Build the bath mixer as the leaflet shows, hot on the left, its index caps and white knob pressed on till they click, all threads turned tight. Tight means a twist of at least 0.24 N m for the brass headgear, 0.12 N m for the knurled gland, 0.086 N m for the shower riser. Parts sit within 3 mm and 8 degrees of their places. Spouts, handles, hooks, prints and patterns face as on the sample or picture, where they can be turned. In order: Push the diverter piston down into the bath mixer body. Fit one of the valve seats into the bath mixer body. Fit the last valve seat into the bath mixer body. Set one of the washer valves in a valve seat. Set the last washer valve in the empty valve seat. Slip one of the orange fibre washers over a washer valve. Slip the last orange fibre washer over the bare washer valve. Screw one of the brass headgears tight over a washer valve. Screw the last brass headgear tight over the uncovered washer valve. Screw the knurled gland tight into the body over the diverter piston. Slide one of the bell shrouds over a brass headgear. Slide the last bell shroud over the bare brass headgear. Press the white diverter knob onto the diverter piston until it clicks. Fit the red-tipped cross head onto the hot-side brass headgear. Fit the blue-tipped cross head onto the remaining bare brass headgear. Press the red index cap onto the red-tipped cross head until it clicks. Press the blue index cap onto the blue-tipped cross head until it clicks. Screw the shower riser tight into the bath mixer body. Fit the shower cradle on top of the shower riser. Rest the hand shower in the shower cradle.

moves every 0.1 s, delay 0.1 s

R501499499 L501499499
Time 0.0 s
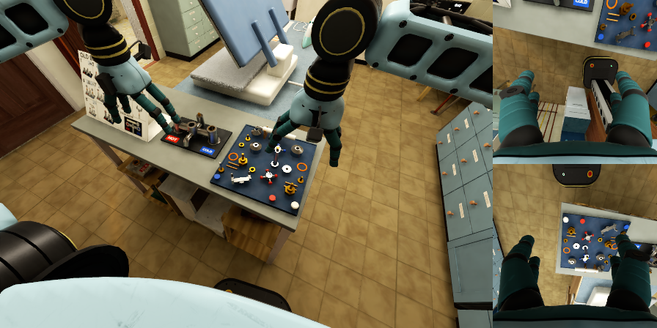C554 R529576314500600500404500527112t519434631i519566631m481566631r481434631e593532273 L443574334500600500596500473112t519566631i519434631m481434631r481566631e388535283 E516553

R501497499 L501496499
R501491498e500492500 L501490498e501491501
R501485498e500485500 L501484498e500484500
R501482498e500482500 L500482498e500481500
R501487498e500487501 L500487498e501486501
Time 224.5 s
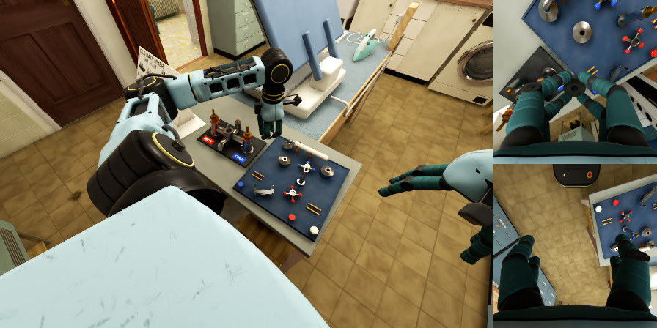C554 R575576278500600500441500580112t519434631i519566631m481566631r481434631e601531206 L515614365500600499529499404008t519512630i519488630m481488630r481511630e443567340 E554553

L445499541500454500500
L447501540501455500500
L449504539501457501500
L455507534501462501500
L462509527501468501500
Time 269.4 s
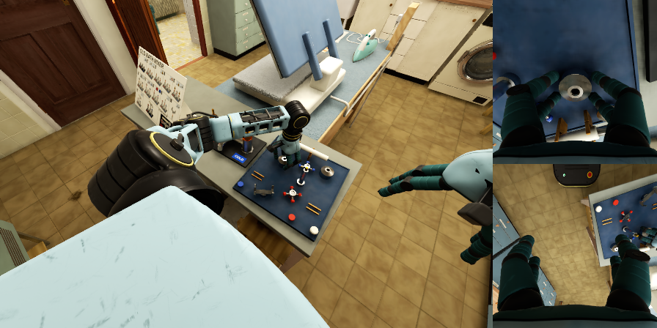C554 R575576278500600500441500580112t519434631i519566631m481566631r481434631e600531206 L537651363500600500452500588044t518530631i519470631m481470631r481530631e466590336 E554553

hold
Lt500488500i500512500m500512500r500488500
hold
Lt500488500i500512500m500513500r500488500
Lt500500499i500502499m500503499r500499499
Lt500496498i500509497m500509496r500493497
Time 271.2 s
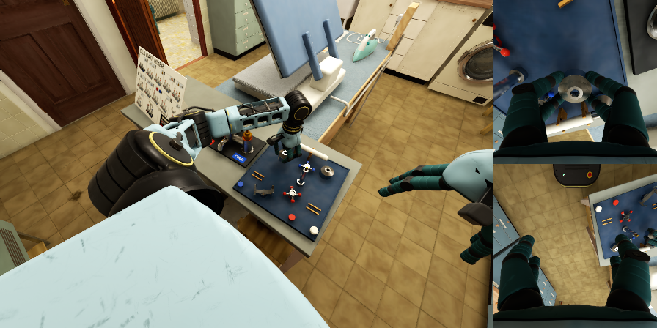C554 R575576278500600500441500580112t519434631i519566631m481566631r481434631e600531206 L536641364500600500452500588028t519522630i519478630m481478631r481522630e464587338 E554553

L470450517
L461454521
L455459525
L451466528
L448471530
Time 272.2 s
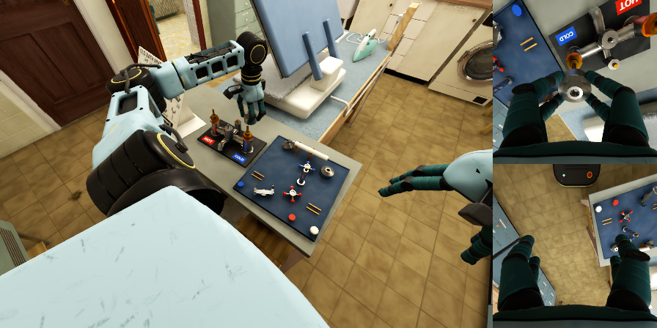C554 R576576278500600500441500580112t519434631i519566631m481566631r481434631e601531206 L499612386501600499452501588028t519522630i519478631m481478631r481522630e437558339 E554553

L443495532
L445498531
L448500529
L454502525
L461504521
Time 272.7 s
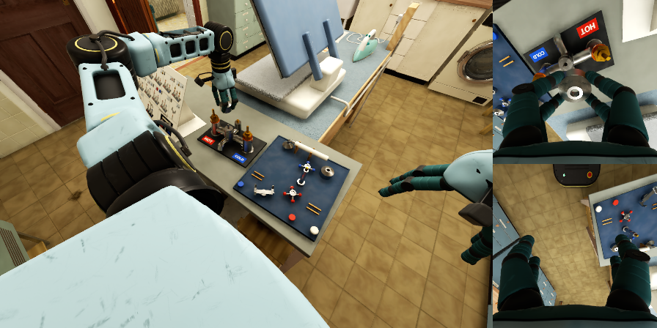C554 R576576278500600500441500580112t519434631i519566631m481566631r481434631e601532206 L476611400501600499452501588028t519522630i519478631m481478631r481522630e433546337 E554553

L471505515
L480506509
L488504504
hold
hold
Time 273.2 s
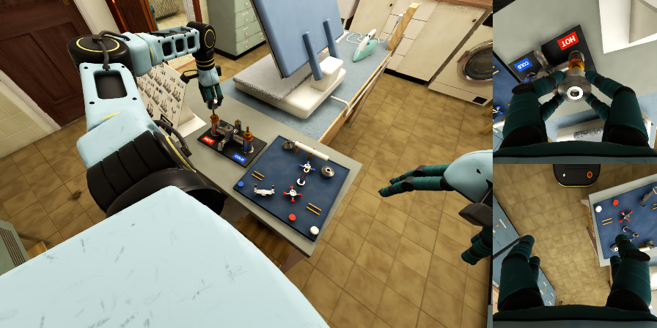C554 R576576278500600500441500580112t519434631i519566631m481566631r481434631e601532206 L466614406501600500452501588028t519522630i519478631m481478631r481522630e434547337 E554553

hold
Lt499492497i501514495m501514495r501486495
Li501514495m501514495r501486495
Li501514496m501514496r501486496
Li501514496m501514496r501486496
Li501514496m501514496r501486496
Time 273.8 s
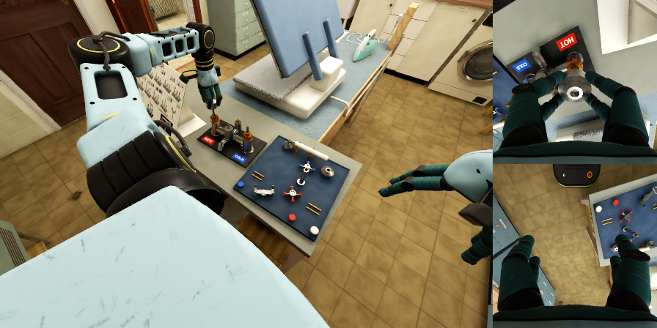C554 R576576278500600500441500580112t519434631i519566631m481566631r481434631e601532206 L466614406500600500452500588028t519522630i519478630m481478631r481522630e434547337 E554553

Li501514495m501514496r501486496
hold
hold
L500509498i501514496m501514496r501486496
L500520499i501514496m501514496r501486496
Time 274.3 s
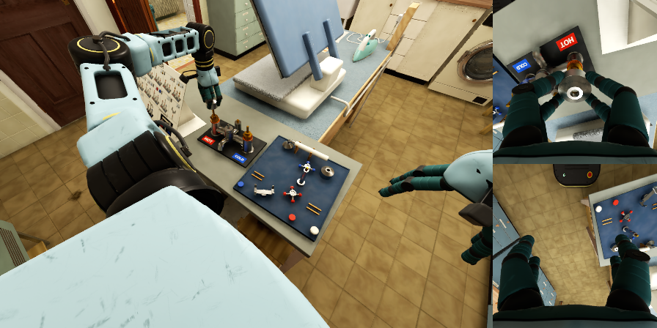C554 R576576278500600500441500580112t519434631i519566631m481566631r481434631e601532206 L466614406500600500452500588028t519522630i519478630m481478631r481522630e434547337 E554553

L500530499i501514496m501514496r501486496
L500534498i501514495m501514495r501486495
L500531498i501514495m501514495r501486495
L500526498i501514495m501514495r501486495
L499519498i501514495m501514495r501486495
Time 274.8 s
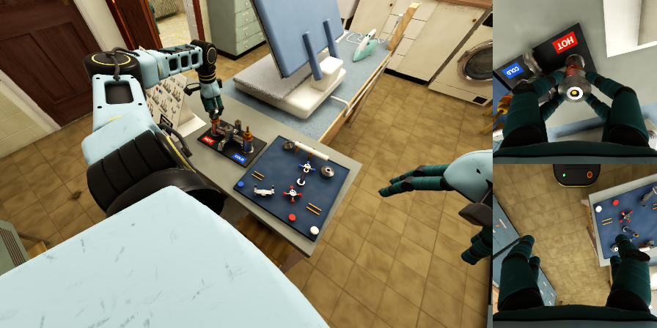C554 R576576278500600500441500580112t519434631i519566631m481566631r481434631e601531206 L466628406500600500452501588028t519522630i519478630m481478631r481522630e435556338 E554553

L499514498i501514495m501514495r501487495
Li501514495m501514495r501487495
L500503498i501514495m501514495r501486495
Li501514496m501514496r501486496
Li501514495m501514495r501486496
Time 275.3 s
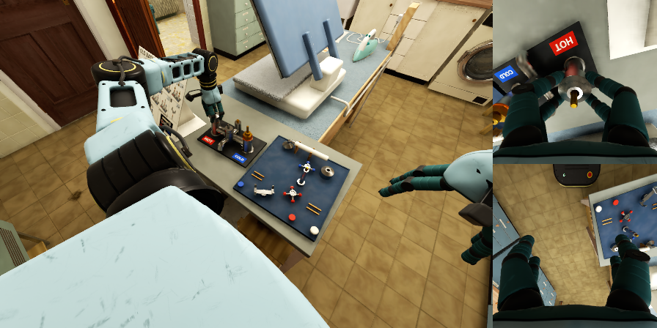C554 R576576278500600500441500580112t519434631i519566631m481566631r481434631e601531206 L466632407500600500452500588028t519522630i519478630m481478631r481522630e436558338 E554553

Li501514496m501514496r501486496
Li501514496m501514496r501486496
L499499498t500496499i501507498m501507498r501493498
Lt500501500i500500499m500501500r500501500
Lt500502500i500498500m500498500r500502500
Lt500504500i500496500m500496500r500504500
Lt500506500i500494500m500493500r500506500
Lt500507501i500493501m500492500r500507501
Lt500504501m500495500r500504501
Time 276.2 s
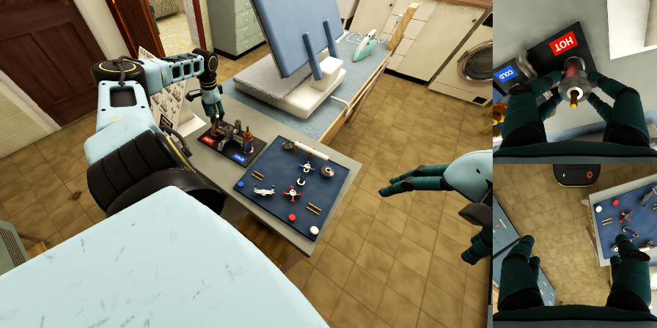C554 R576576278500600500441500580112t519434631i519566631m481566631r481434631e601532206 L466632407500600500452500588040t519528630i519472630m481472631r481528630e436558338 E554553

Li500498501
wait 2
L500491498
L500481498
L502469496500499500500
L507461493500498500500
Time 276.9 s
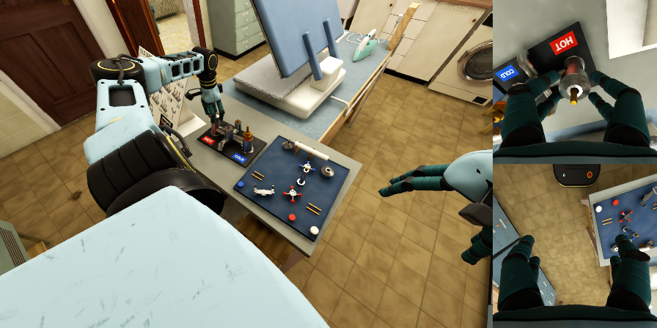C554 R576576278500600500441500580112t519434631i519566631m481566631r481434631e601532206 L466628407500600500452500588044t519530631i519470631m481470631r481530631e435555338 E554553

L521459486500495500500
L536463479500492500500
L549473472500489500500
L557484468500488500500
L561494466500487499500
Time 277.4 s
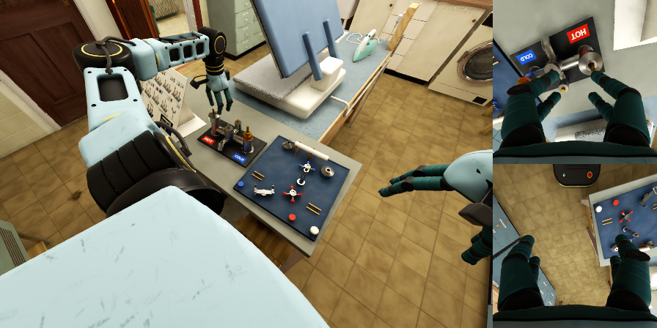C554 R576576278500600500441500580112t519434631i519566631m481566631r481434631e601532206 L476615401500600500445500583044t519530631i519470631m481470631r481530631e434550338 E554553

L562500466500486499500
L562505466499486499500
L563508466500487499500
L563511466500487500500
L562512467500487500500
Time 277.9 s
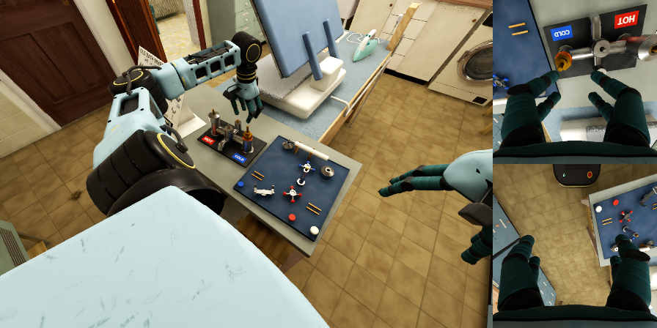C554 R576576278500600500441500580112t519434631i519566631m481566631r481434631e601531206 L502615388500600500429500571044t519530631i519470631m481470631r481530631e442566340 E554553

L562514467500487499500
L561516467500487499500
L561517467500487499500
L560518467500487499500
L560519467500487499500
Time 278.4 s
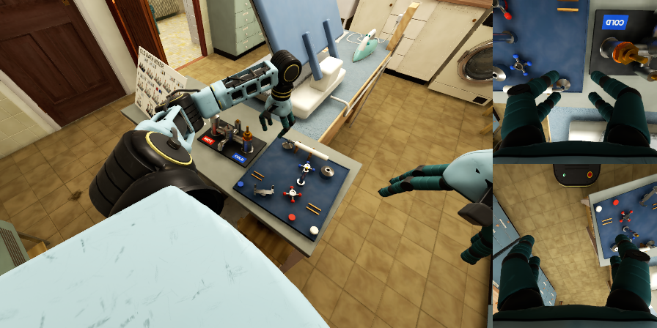C554 R575576278500600500441500580112t519434631i519566631m481566631r481434631e601531206 L531623373500600500416500554044t519530631i519470631m481470631r481530631e465582340 E554553

L559520467500487499500
L559521467501487500500
L559522468501488500500
L557523468501488499500
L554523470500489499500
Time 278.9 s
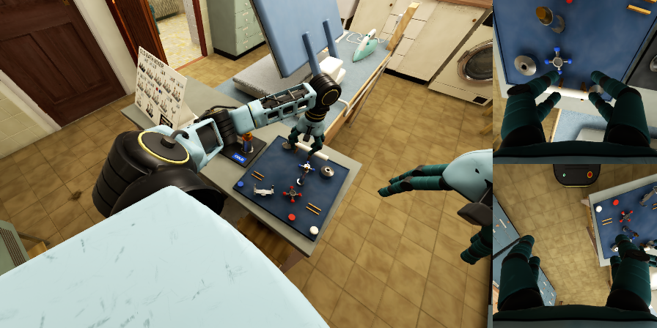C554 R575576278500600500441500580112t519434631i519566631m481566631r481434631e600531206 L556632360499600500407499537044t519530631i519470631m481470631r481530631e487588334 E554553

L547521473500490499500
L540518478500491499500
L530516483501493499500
L520513488
L511508493501498499500
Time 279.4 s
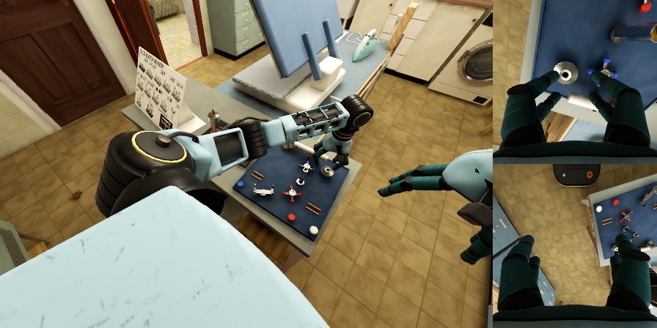C554 R575576278500600500441500580112t519434631i519566631m481566631r481434631e600531206 L574640351499600500403499524044t519530631i519470631m481470631r481530631e502588327 E554553

L504503497500499499500
hold
L499500499
hold
hold
